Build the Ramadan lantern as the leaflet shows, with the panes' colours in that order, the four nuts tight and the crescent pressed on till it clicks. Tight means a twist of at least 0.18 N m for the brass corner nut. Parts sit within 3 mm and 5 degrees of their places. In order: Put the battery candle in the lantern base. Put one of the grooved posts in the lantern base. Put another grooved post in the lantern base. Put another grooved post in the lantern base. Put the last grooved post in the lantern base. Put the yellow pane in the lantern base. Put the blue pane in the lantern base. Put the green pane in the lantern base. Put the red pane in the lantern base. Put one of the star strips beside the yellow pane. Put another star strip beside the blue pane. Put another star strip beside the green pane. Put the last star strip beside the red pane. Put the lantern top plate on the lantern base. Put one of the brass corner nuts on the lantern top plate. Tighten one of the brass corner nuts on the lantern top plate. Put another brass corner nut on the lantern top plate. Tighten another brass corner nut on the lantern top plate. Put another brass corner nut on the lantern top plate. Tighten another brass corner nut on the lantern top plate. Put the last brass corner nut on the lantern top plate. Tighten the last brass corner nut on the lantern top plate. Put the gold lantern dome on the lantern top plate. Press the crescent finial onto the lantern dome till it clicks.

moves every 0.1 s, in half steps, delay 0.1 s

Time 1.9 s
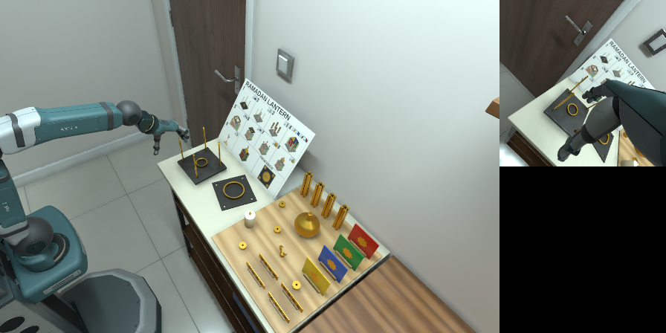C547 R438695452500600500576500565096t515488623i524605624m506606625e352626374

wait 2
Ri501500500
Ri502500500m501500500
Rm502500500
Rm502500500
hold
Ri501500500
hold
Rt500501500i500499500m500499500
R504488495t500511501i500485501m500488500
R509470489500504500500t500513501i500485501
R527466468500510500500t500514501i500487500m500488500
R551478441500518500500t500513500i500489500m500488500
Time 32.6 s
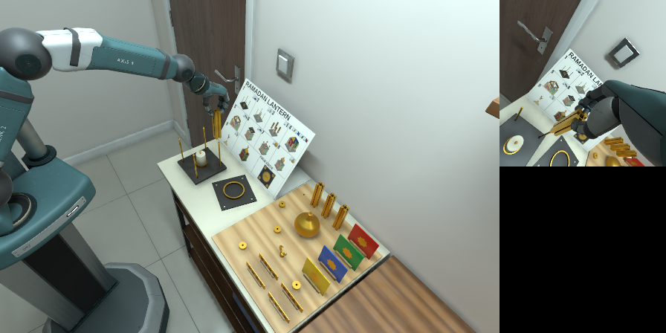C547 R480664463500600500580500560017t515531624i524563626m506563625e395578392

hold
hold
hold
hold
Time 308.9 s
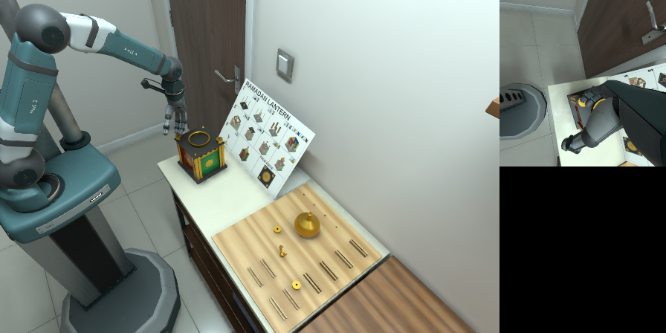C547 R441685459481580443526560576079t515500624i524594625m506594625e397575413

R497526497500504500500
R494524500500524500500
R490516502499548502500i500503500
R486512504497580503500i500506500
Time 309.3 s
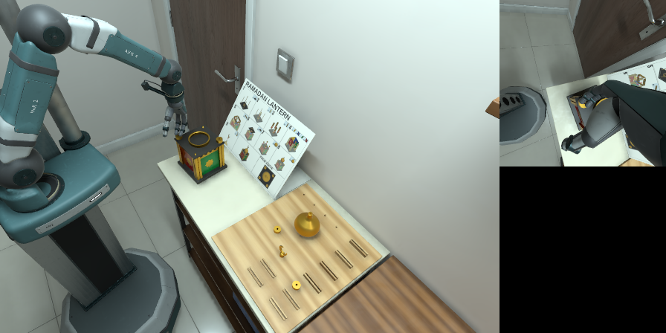C547 R440687460476581446534559573075t515500624i523588625m506591625e397575414

R482512508497604503500i501509500m500504501
R482512511497618503500i501510499m500505501
R484512515497620503500i501512499
R490512518497618503500i501513498m500506501
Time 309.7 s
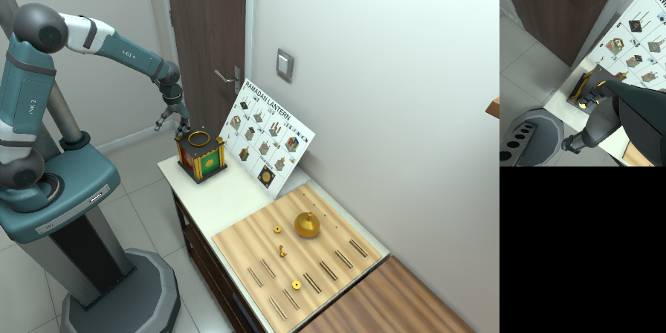C547 R436687464446581476574559534075t515500624i523588626m507591625e396574412

R494512522497618503500i501513498
R500514521497618503500i501514498m500507501
R504514520497616503500i501515498
R508514518497616503500i502516498
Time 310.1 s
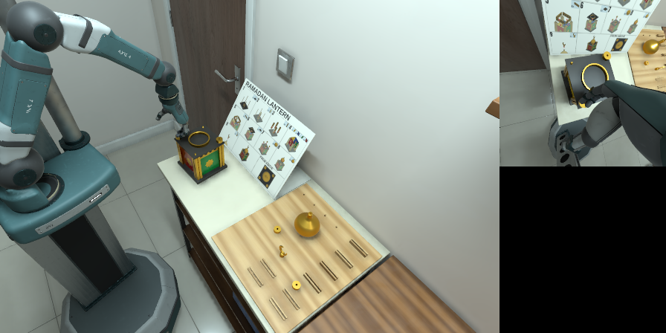C547 R436687470446580525574560470076t515500624i523589626m506592625e395573412

R513514516497616503500m500508501
R516516512497618503500i502517497
R519516509499618502500i502518496
R520516504499616502500i502518496m499508501
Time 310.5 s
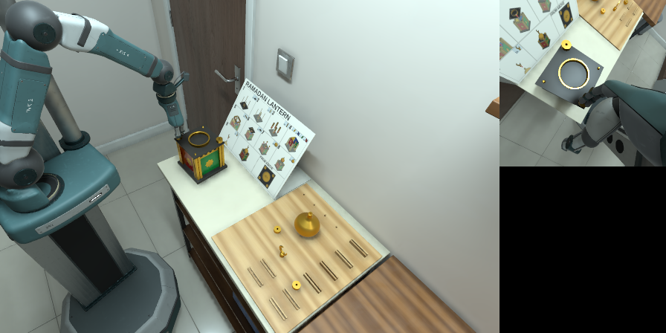C547 R440686474479580557528560426077t515500624i523590626m507593625e394573412

R521516500499614502500i502519496
R517516496500596500500i502519496
R511514496500572500500i502520495
R505500497500540500500i502520495m499508500
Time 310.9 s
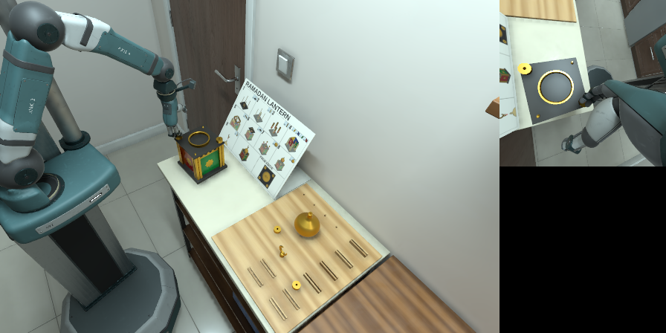C547 R446686474521580556472560425078t515500624i524591626m507593626e394574414

R501486498500512500500
R494486500501482498500i501516495
R490494502503454497500i500505498m500498499
R485498503501422498500i499489503m501494499
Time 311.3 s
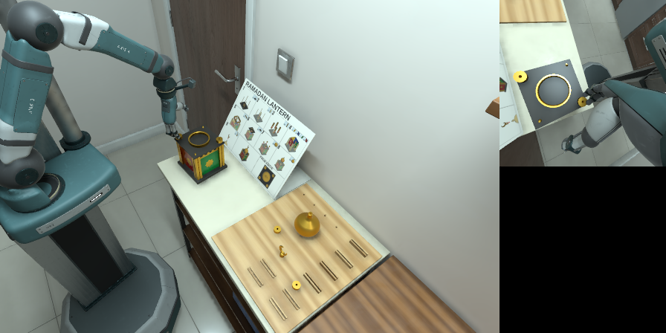C547 R446684474522580556471560425091t515500624i525610621m506601626e393573413

R480500501500398500500i499485504m501494500
R479500497500388500500i499487503
R478500494501386498500
R481500489501386498500
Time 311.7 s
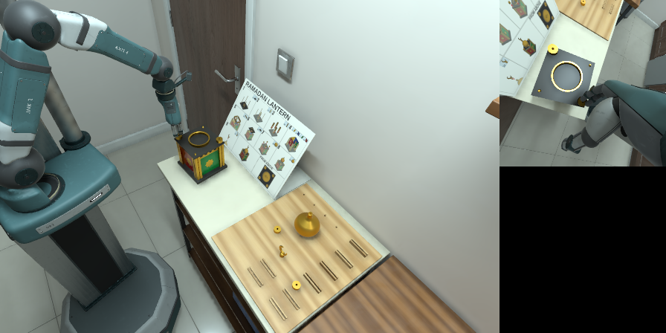C547 R440684474480580557526560425080t515500624i524595625m507594625e393572412

R482502484500386500500
R484502481500386500500
R487500481500386500500
R493500478500384500500
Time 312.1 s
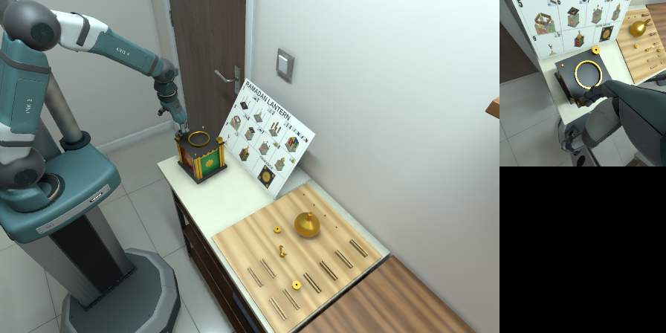C547 R436684470446580525573560467080t515499624i524594625m507594625e393572411

R498500477500384500500
R504502477500384500500
R507500477500384500500
R510502479500382500500
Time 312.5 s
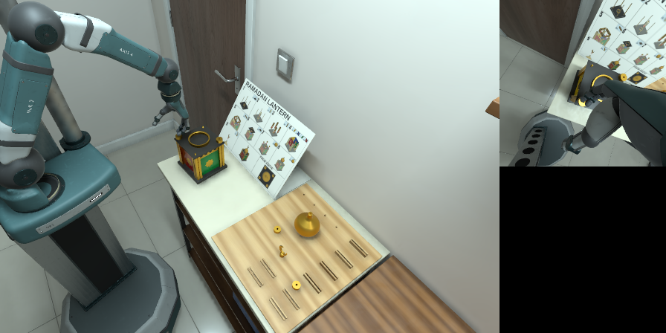C547 R435685464445580477574560530080t515499624i524594625m507594625e395573411

R514500483500382500500
R519500487500382500500
R522500490500382500500
R524502494500380500500
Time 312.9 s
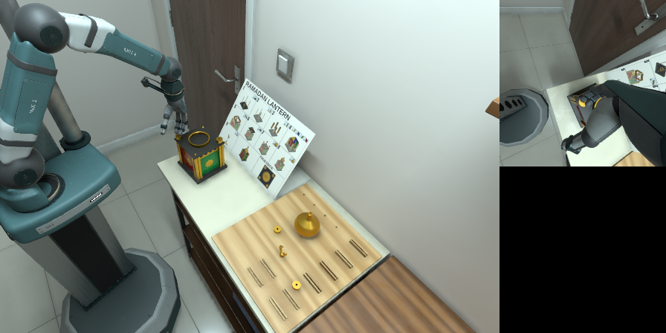C547 R440685459479580444528560575080t515499624i524594625m507594625e396574413

R523502498500378500500
R523500504500378500500
R522500508500378500500
R519500514500380500500
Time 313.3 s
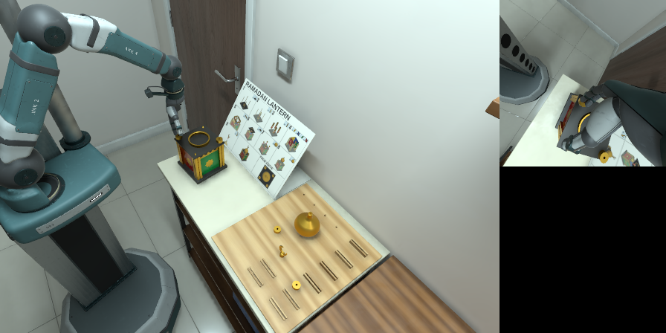C547 R447685460530580448461560570080t515499624i524594625m507594625e397575414

R516500519500380500500
R510500522500380500500
R507500522500378500500
R502500523500380500500
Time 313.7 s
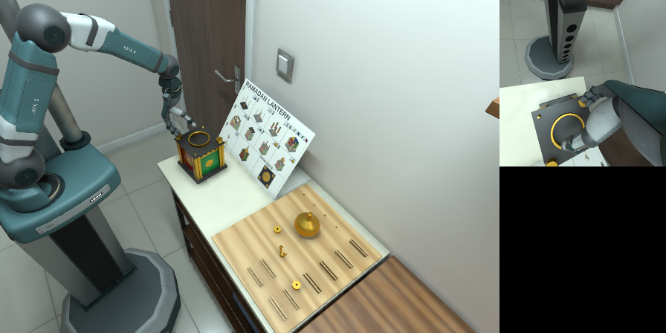C547 R451685465559580487422560517080t515499624i524594625m507594625e396575415

R497500521500384500500
R493500518500404500500
R494502513500430500500
R496514507500462500500
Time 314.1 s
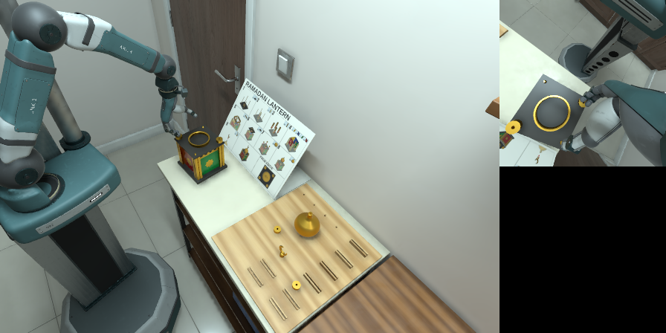C547 R450685471552580531431560459080t515499624i524594625m507594625e394574414

R497524503500486500500
R500518500
R502514501i500503500
Ri500506500
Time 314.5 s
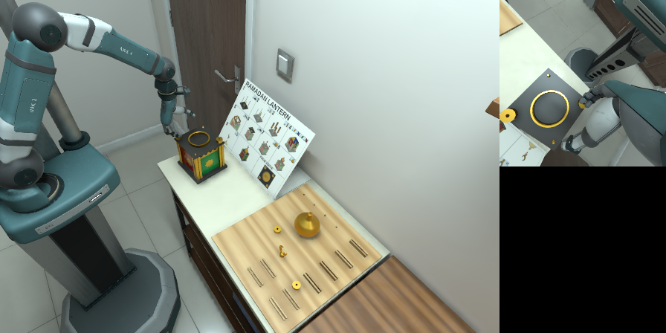C547 R449687471548580536436560452076t515499624i523589625m506591625e395575415

Ri500507500m500504500
R504512501501504498500i500508500m500505500
R506514500501524498500i501509500m500506500
R508514494503550497500i501510499
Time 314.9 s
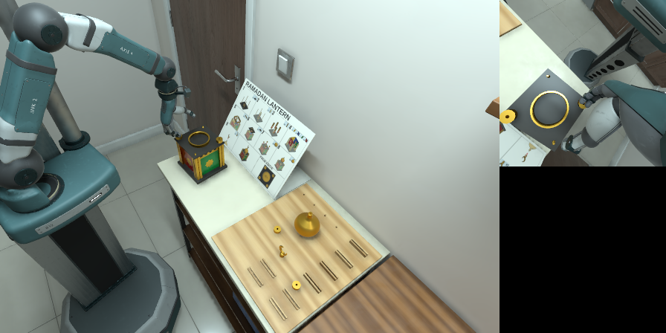C547 R449687471548581534435559452076t515499624i523589626m506591625e395575415

R510514488503582497500i501511498m500506500
R510514482503608497500i501513498
R506514478501620498500i501514497m500506500
R500516476501624498500i501514498
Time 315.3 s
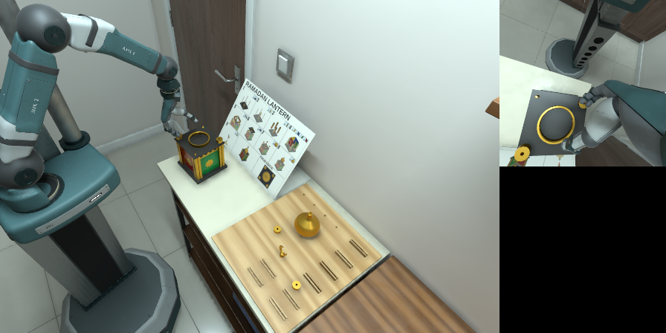C547 R451687467560580501420560498077t515499624i523589626m506593625e396576416

R494516476501624498500m500506501
R491514477501624498500i502515497
R486516480501622498500i502516497
R483516483500624500500i502516497m500506501
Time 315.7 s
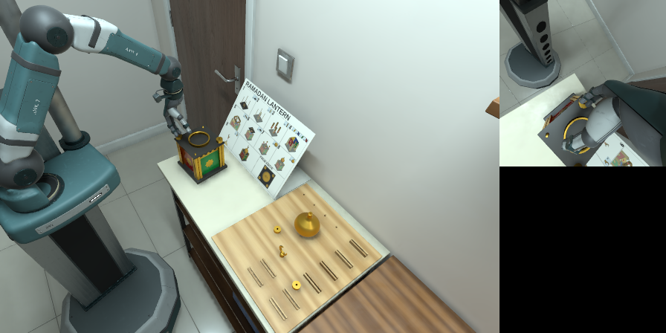C547 R448686461541580456446560559078t515499624i523590626m506593625e397576416

R479516487500624500500i502517497
R478516492499624502500m500506501
R477516496499622502500i502517496
R477516502499622502500i502518496
